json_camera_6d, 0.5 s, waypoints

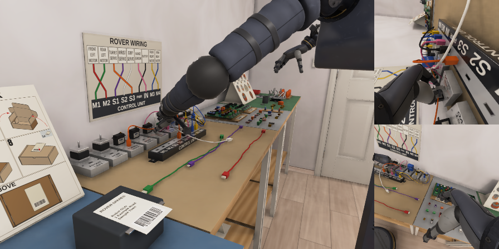R 492 -265 1219, -21 98 -4, -84 -16 53, 96, tips 15 -12 123, 21 106 124, 4 106 125, -13 107 122, -28 104 102. L -122 18 1039, -64 54 55, -45 32 -84, 0, tips 15 -36 124, 16 -57 126, 7 -45 63, -11 -43 56, -22 -42 51. Base. Camera 335, 2 -97 -25
{"right": {"position": [0.492, -0.265, 1.219], "rotation": [-0.508, -0.139, -0.850, -0.836, -0.158, 0.525], "gripper": 0.096, "thumb": [0.015, -0.012, 0.123], "index": [0.021, 0.106, 0.124], "middle": [0.004, 0.106, 0.125], "ring": [-0.013, 0.107, 0.122], "little": [-0.028, 0.104, 0.102]}, "left": {"position": [-0.122, 0.018, 1.039], "rotation": [0.621, 0.783, -0.036, -0.448, 0.317, -0.836], "gripper": 0.000, "thumb": [0.015, -0.036, 0.124], "index": [0.016, -0.057, 0.126], "middle": [0.007, -0.045, 0.063], "ring": [-0.011, -0.043, 0.056], "little": [-0.022, -0.042, 0.051]}, "base": [0.000, 0.000, 0.000]}

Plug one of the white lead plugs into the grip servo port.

{"right": {"position": [0.491, -0.265, 1.220], "rotation": [-0.508, -0.138, -0.850, -0.836, -0.157, 0.526], "gripper": 0.096, "thumb": [0.015, -0.012, 0.123], "index": [0.021, 0.106, 0.124], "middle": [0.004, 0.106, 0.125], "ring": [-0.013, 0.107, 0.122], "little": [-0.028, 0.104, 0.102]}, "left": {"position": [-0.124, 0.030, 1.040], "rotation": [0.619, 0.784, -0.049, -0.430, 0.286, -0.856], "gripper": 0.000, "thumb": [0.021, -0.069, 0.106], "index": [0.024, -0.022, 0.106], "middle": [0.006, -0.045, 0.063], "ring": [-0.010, -0.043, 0.056], "little": [-0.022, -0.042, 0.051]}, "base": [0.000, 0.000, 0.000]}
